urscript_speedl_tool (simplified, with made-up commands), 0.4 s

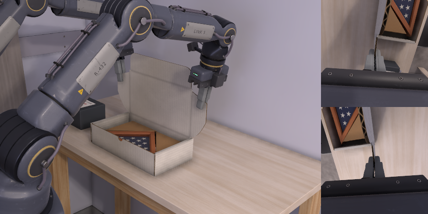R 129 407 1136, -13 98 16, 74 -1 67, 2. L -125 408 1392, 16 98 -13, -67 1 -74, 2. Base. Camera 598, 1 35 94, 100 -2 0

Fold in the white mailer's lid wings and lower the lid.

right: speedl(in_tool([0.004, -0.032, 0.001, -0.18, 0.00, 0.65]), a=5)
right: rq_move(254)
left: speedl(in_tool([0.002, 0.035, 0.001, 0.18, 0.00, -0.67]), a=5)
left: rq_move(255)
set_base([0.000, 0.000, 0.000])
